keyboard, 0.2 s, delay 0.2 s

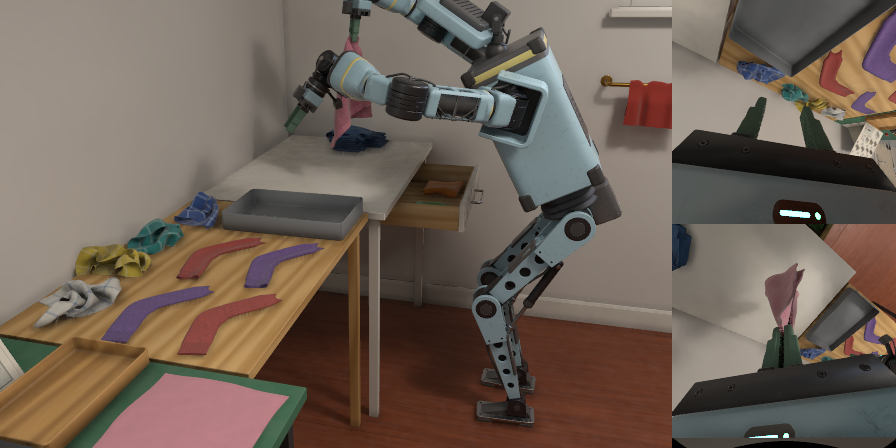R 53 217 2293, -12 99 -7, 46 0 -89, 3. L -141 422 1894, -60 79 -12, 17 -1 -98, 48. Base. Camera 1489, -1 36 93, 100 2 0

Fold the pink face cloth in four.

R> f2 w1 e2 x1 L> d6 f3 w6 e4 j2
